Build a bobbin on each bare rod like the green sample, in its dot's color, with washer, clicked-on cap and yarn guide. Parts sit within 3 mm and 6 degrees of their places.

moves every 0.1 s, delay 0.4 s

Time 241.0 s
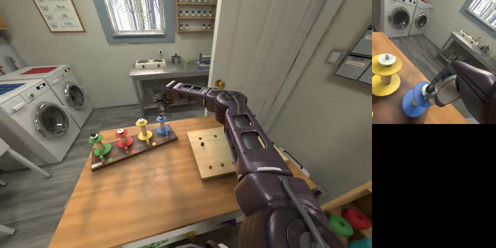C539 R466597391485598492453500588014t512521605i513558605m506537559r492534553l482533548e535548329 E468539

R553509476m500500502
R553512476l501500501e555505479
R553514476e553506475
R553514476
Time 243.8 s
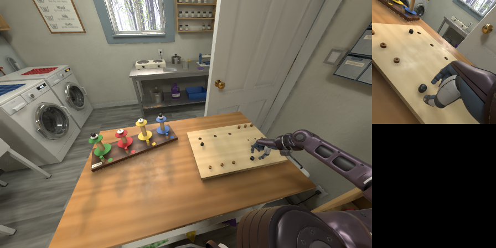C539 R586622341485598492453500588017t512519605i513560605m505536562r492534555l482533550e607566260 E468539

R498499502
hold
hold
R498500500
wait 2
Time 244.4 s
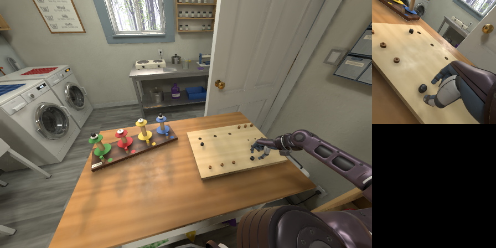C539 R585622342485598492453500588017t512519605i513560605m505536562r492534555l482533550e607566261 E468539

R494504498
R490508496t500505500i500495500
R491510495
R494509497t500505500i500495500
R497506499t500505500i500495500
R498503500t500504500i500495500
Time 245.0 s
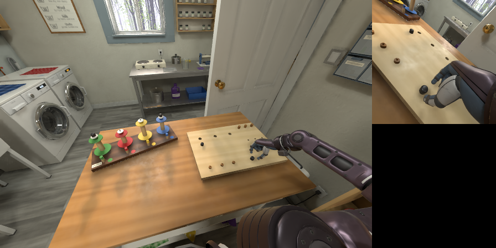C539 R584624341485598492453500588016t512520605i513559605m505536562r492534555l482533550e607566261 E468539

Rt500504500i500495500
R499500500t500502499i500497499
Rt501507498i501493498m500500498r500500498l500500499
R499501500t501508497i501492497m500500497l500500498
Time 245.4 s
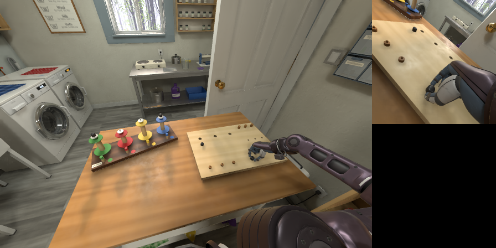C539 R582627340485598492453500588008t512525605i513554606m505536562r492534555l482533550e607566261 E468539

Rt501509498i501492498r500500497
Rm500500497l500500498
Rm500500497r500500498l500500498
Rr500500498
R499501500m500500497r500500498l501501498
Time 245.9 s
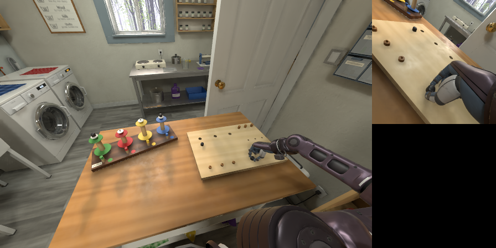C539 R582627340485598492453500588006t513526604i513552605m505537560r492534554l482533549e607566261 E468539

hold
Rm500500498r500500498l500501498
R495496501
R488490503
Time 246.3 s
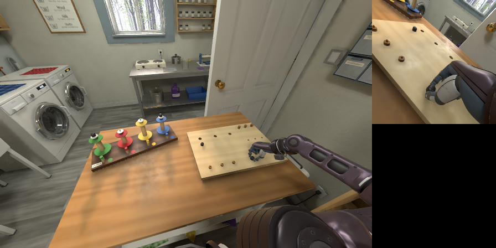C539 R583627340485598492453500588005t513527604i513552606m505537556r492534550l483534546e607566261 E468539

R476484506m500501499r499501499
R462482510
R452482513e498491521
R446484514
R444485514
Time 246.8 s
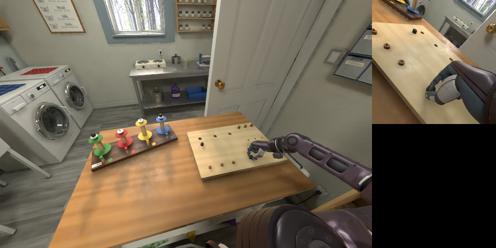C539 R578624341485598492453500588006t513527605i513552606m505537555r492534549l482534544e607564262 E468539

R444486514
R445486514
R444486514
R444486515
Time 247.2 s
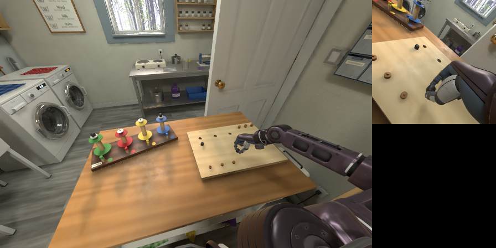C539 R561618346485599492453500588006t513526605i513552606m505538554r491535549l482534544e606561269 E468539

R444486515
R445486514
R444485514
R445486514
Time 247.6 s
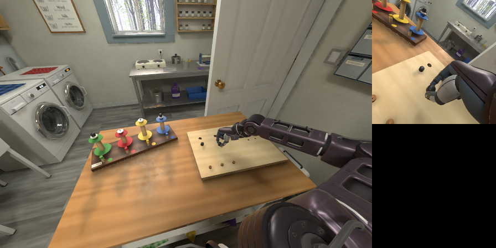C539 R536612353485599492453500588006t513526605i513552606m505538554r491535549l482534544e600557288 E468539

R445486514e463489537
R445486514e461486535
R446486514
R446486513
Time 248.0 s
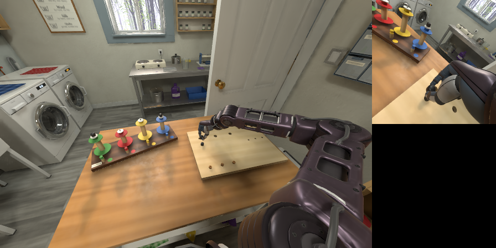C539 R514606359485598492453500588006t513526605i513552606m505538554r491535549l482534544e588554305 E468539

R446486513
R445486513
R445486514
R445485514t499507498i501492497e447490516
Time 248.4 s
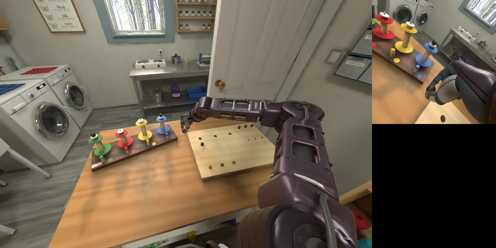C539 R493601365485598491453501588006t513526605i513552606m505538554r491535549l482534544e571549319 E468539

R446485513e446490512
R446485513e445492508
R447487513
R453489511
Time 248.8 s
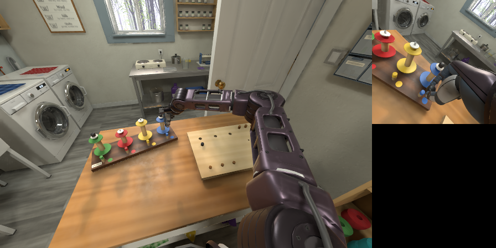C539 R471596370485598491453501588006t513526605i513552606m505538554r491535549l482534544e551546327 E468539

R463492508t502508498i501493498
R473496506
R481501505
R487504503
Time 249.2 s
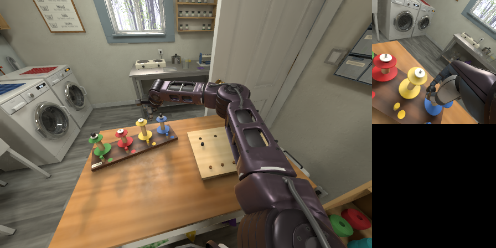C539 R450590376485598491453501588006t511526604i513551605m505538554r491535549l482534544e528543329 E468539

R494504501
R498502499
hold
hold
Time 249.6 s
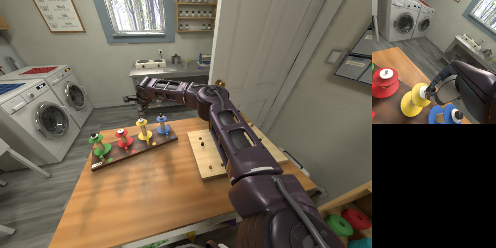C539 R441590379485598491453501588006t512526605i513552605m505538554r491535549l482534544e518545328 E468539

hold
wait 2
R501499497
hold
hold
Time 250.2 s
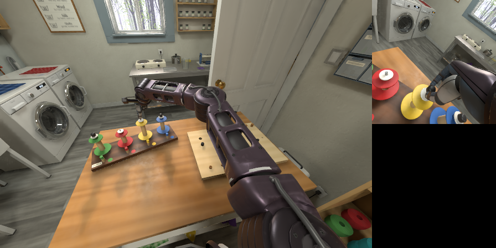C539 R441591379485598492453500588006t512526605i513552605m505538554r491535549l482534544e518545328 E468539

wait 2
R500501498
R500502498
R500504498
R500504499
R500504499
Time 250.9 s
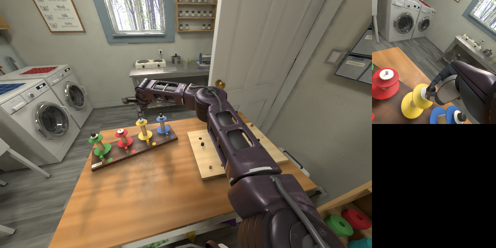C539 R441591378485598492453500588006t512526605i513552605m505538554r491535549l482534544e518545328 E468539

R500503499
hold
hold
hold
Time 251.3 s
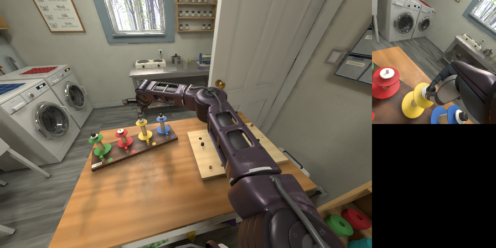C539 R441593378485598492453500588006t512526605i513552605m505538554r491535549l482534544e518546328 E468539

Rt501504499i501497499
Rt500499500i500499500
Rt500498500i500502500
Rt500496500i500503500
Ri500503500
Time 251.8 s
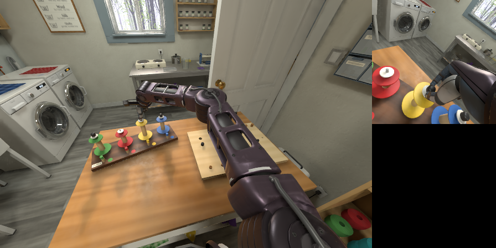C539 R441594378485598492453500588007t512526605i513552605m505538554r491535549l482534544e518546328 E468539

Rt500498500
Rm500500502r500500502l500500501
Rm500499506
R500498499i499501500r500499505l500499504
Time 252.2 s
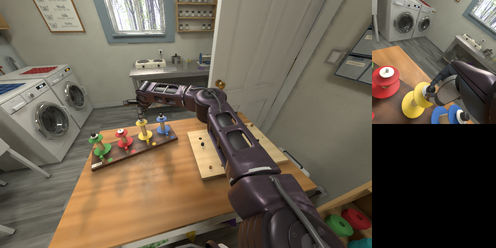C539 R441594378485598492453500588011t512522605i513555605m505538554r491535549l482534544e518546328 E468539

R500494499m500501503
R500491499i500501500m500500502r500499504
R500490499m500500502l501499502
R500493499r500500502l501500501
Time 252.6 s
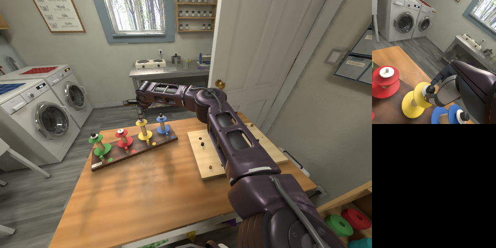C539 R441594378485598492453500588012t512522605i513556605m505537559r491535551l482534546e518546328 E468539

Rl501500501
Rm500500501l500500501
Rt501506500i500495500
hold
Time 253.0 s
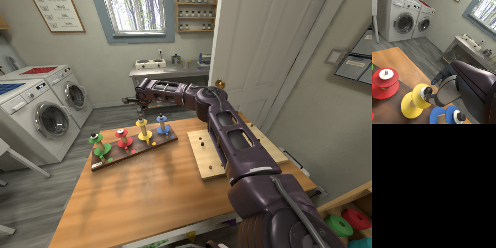C539 R441590379485598492453500588013t512522605i513557605m505537561r491534555l482533549e518545328 E468539

Ri500495500
Rt500505500i500495500
Rt500505500i501495500
Rt500505500i501495500
Rt500505500i501494500
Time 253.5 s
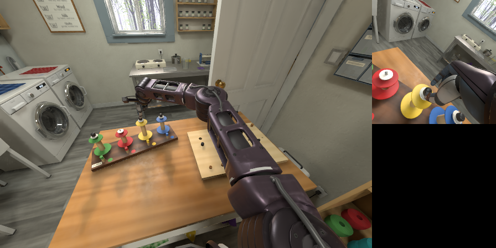C539 R441590379485598492453500588008t513525605i513554605m505537562r491534556l482533550e518545328 E468539

Rt500505500i500495500
Ri500495500
R500502498t500506498i501494498r500500499
R500506498t501511496i502488496m500500498r500500498l501501498
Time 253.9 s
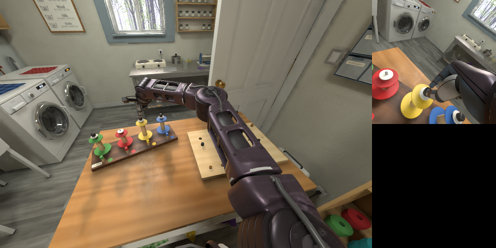C539 R441590378485598492453500588000t513532605i514548606m505537562r491534556l482533550e518545328 E468539

R500509499m500500497r500500497
R500512499i501492497
R499513499m500500497r500500498l500500498
Rt501510497m500500497r500500498l500500498
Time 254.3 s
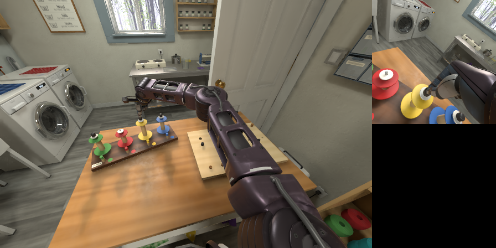C539 R441591378485598492453500588000t513534605i514543605m505537562r491534555l482533550e519545328 E468539

hold
Rr500501498
hold
R500514499
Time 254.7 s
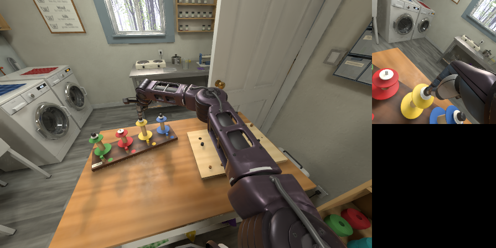C539 R441591379483598493453499588000t513534605i514542605m505537559r491534553l482533548e518546329 E468539

R500518499
R499521499e499505500
R499524499
R499525499
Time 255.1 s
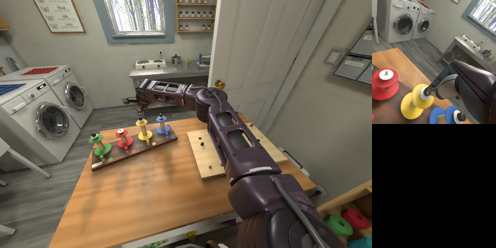C539 R441591379483598493453499588000t513534605i514542605m505537557r492535551l482533546e518546329 E468539

R499526499
hold
hold
R499518499
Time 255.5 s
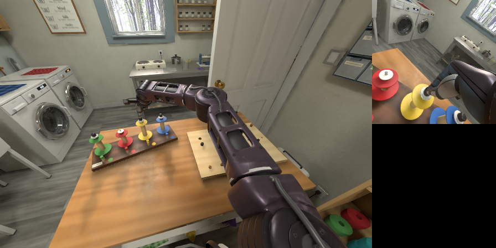C539 R441592380483598494453498588000t513534605i514542605m505537557r492535550l482533546e518546330 E468539

R499511499
R499505499
R500499499
R500498499t500505498i500498499m500500501r500500501l500500501
Rt500495499i499508500m500500504r500499503
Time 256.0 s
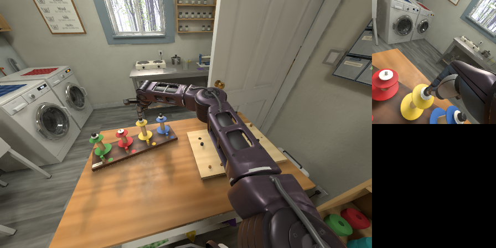C539 R441591380483598493453498588000t513534605i514542605m505537557r492535550l482533546e518546330 E468539

Rt500488500i498515501m500500505r500498503
Rt500488500i498516501m500500505r500499503l500500501
R499499498i499511500m500500502l500500501
Rm500500501l500500501
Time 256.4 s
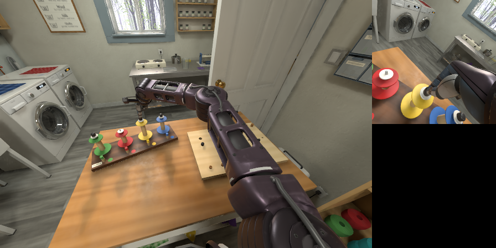C539 R441591379485598492453500588000t513534605i514542605m505537557r492535551l482533546e518545328 E468539

Rr500500501l500500501
Rl500500501
Rl500500501
hold
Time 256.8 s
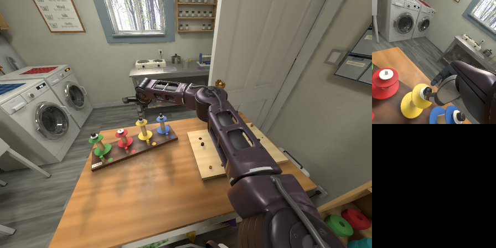C539 R441591378485598492453500588013t512522605i512557606m506537562r492533554l482533548e518545328 E468539

R500503499l501500501
R500507499l501499501
R500509499l501500501
R500509498l500500501
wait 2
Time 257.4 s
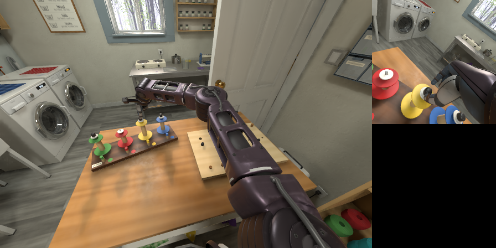C539 R441592379485598492453500588014t513521605i513558605m506537562r492533555l482533549e518546328 E468539

hold
Rt500506500i500494500
hold
Rt500506500i500494500
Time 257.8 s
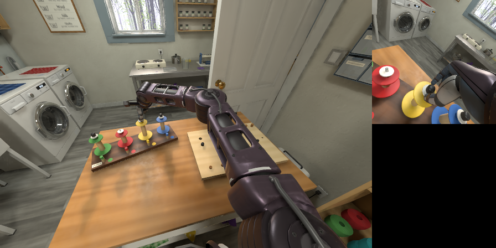C539 R441595378485598492453500588014t513521605i513558605m506537562r492533555l482533550e518547328 E468539

Rt500506500i501494500
Rt500505499i501495499
R499500499t501510497i502490497m500500498r500501499l500500498
Rt501514494i502486494m500500497r500500497
Rl501500498
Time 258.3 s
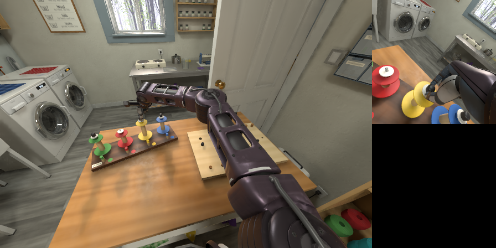C539 R441595378485598492453500588007t513526605i513553606m506537562r492533555l482533550e519547328 E468539

R500498498t501516495i502486495m500500497r500500498l501500498
R500496498t502516495m500500497r500500498
R500495499r500500498l500500498
hold
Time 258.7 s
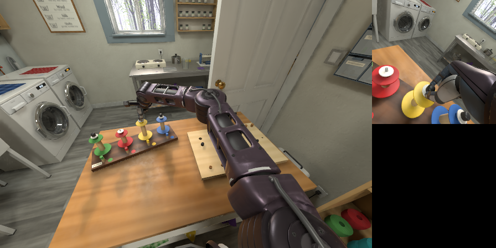C539 R441595378485598492453500588005t513527605i513551605m506537560r492534553l482533549e518547328 E468539

Rm500500497r500500498l500500498
hold
hold
R500499498m500500498r500501498l500501498
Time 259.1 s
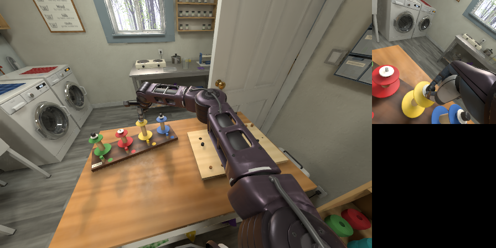C539 R441595378485598492453500588005t513527605i513551605m506537557r492533551l482533547e518547328 E468539

hold
hold
hold
Rt501510497i501491497
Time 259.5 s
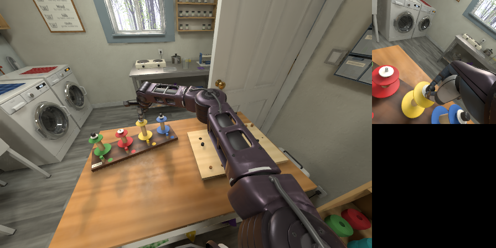C539 R441594378485598492453500588005t513526605i513551605m506537555r492533549l482533545e519547328 E468539

Rt500502500i500499500
Rt500498500i500502500
Rt500496500i500504500
Rt500496500i500504500
Ri500503500
Rt500498500m500500503r500500502l500499502
Rm500500505r500501504l501498502
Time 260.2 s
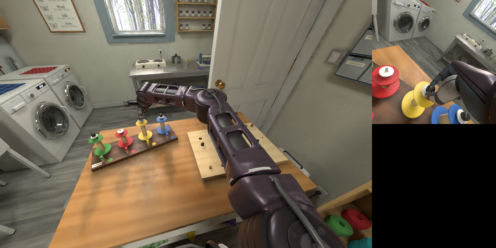C539 R441594378485598492453500588009t512524605i513554606m506537553r492534548l482534543e519547328 E468539

Rr500500505l500499504
Rt500500499m500501504r500500503
R501495498t500498500i500503500l500500502
R504486498m499500502r500500502l500500501
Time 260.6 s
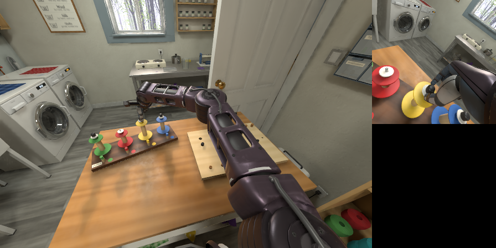C539 R441594378485598492453500588013t512522605i513557606m506537556r492534550l482533545e518547328 E468539

R513480497500500501500t500498500m499500502l500500501
R529486494l500500501
R543497492499500502500r500500502l501500502
R550509491498500503500m500500501
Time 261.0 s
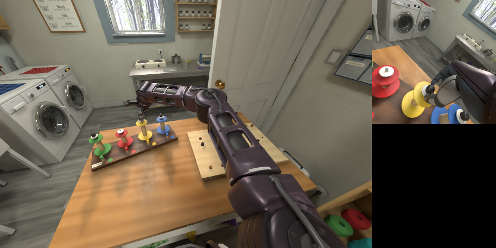C539 R442593378485598492453500588015t512521604i513558606m506538559r492534553l482533548e519547328 E468539

R552517491498500503500
R551521490498500503500e555509492
R551521490m500499501
R551521490498500502500
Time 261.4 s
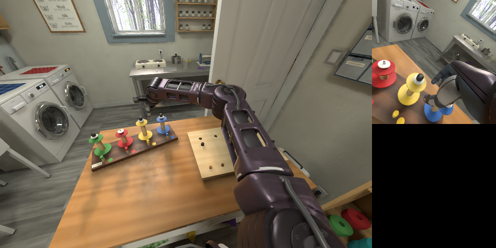C539 R457590376482598491453499588017t512519604i513560606m505537561r492534555l482533550e537545329 E468539

R551522490498500502500
R552522491498500503500
R552521491498500503500
R552522491498500503500
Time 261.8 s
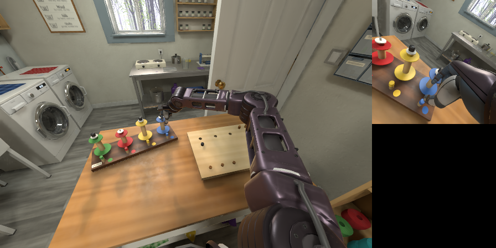C539 R477599373478597489453499589016t512519604i513560606m505537562r492534556l483533550e557549325 E468539

R551522490
R550522490499499502500
R548521491499499502500
R545520492498500503500
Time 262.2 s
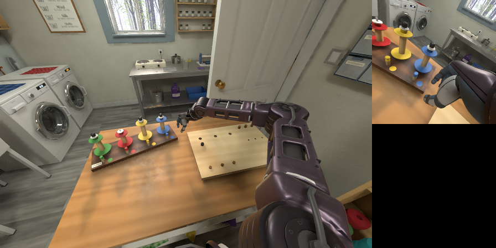C539 R498608369474596487454500589016t512519604i513560606m505536562r492534556l483533550e575554316 E468539

R537518494
R527515496
R516512497500500501500
R507508498
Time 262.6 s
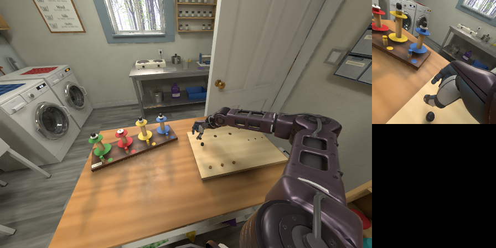C539 R518617366471594485453500588016t512519604i513560606m505536562r492534556l483533550e587556306 E468539

R501505499
R499502499
hold
hold
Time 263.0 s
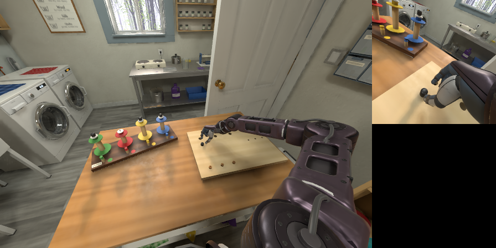C539 R526622365469594485453499588016t512519604i513560606m505536562r492534556l483533550e590557303 E468539

R494503497
R490507495499500499500t501505500i500494500
R491510495
R495510497i500493499
